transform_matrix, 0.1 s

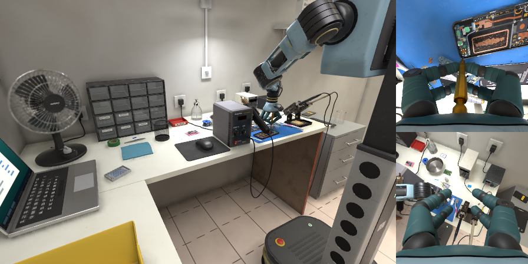R 470 -222 1168, 58 27 -77, 42 -91 0, 35, tips 19 -26 131, 19 26 131, -19 26 131, -19 -26 131. L 458 -38 788, 0 0 -100, 14 99 0, 4, tips 19 10 109, 19 -10 109, -19 -6 107, -19 6 107. Base. Camera -353 844 1214, 82 -41 -39, -46 -89 -2
right matrix: 0.697 0.421 0.580 0.470 0.322 -0.907 0.272 -0.222 0.640 -0.003 -0.768 1.168; gripper: 0.035; thumb: 0.019 -0.026 0.131; index: 0.019 0.026 0.131; middle: -0.019 0.026 0.131; ring: -0.019 -0.026 0.131
left matrix: -0.991 0.137 -0.001 0.458 0.137 0.991 -0.001 -0.038 0.001 -0.001 -1.000 0.788; gripper: 0.004; thumb: 0.019 0.010 0.109; index: 0.019 -0.010 0.109; middle: -0.019 -0.006 0.107; ring: -0.019 0.006 0.107
base: 0.000 0.000 0.000

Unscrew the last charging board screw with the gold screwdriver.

right matrix: 0.697 0.421 0.580 0.470 0.321 -0.907 0.272 -0.222 0.641 -0.003 -0.767 1.168; gripper: 0.034; thumb: 0.019 -0.025 0.131; ring: -0.019 -0.027 0.131
left matrix: -0.989 0.146 -0.002 0.458 0.146 0.989 0.000 -0.038 0.002 0.000 -1.000 0.787; gripper: 0.000; thumb: 0.019 0.009 0.108; index: 0.019 -0.008 0.107; middle: -0.019 -0.005 0.106; ring: -0.019 0.005 0.106
